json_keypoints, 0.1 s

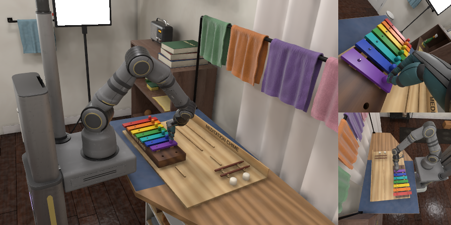R 401 29 102, 0 1 -100, 6 100 1, 0, tips 12 34 105, 14 42 105, 5 36 58. Base. Camera -250 -1035 838, 46 77 -44, 87 -49 4
{"arm": {"points": [401.5, 27.6, 221.9, 400.8, 18.8, 101.8, 402.0, 38.7, 102.0], "thumb": [11.5, 33.9, 104.8], "index": [14.1, 42.4, 105.2], "middle": [5.3, 36.4, 57.7]}, "base": [0.0, 0.0, 0.000]}

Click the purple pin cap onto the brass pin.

{"arm": {"points": [410.9, 16.5, 231.1, 408.0, 1.8, 111.2, 412.7, 29.2, 110.9], "thumb": [12.5, 23.3, 104.9], "index": [13.0, 55.6, 105.7], "middle": [5.3, 36.4, 61.8]}}
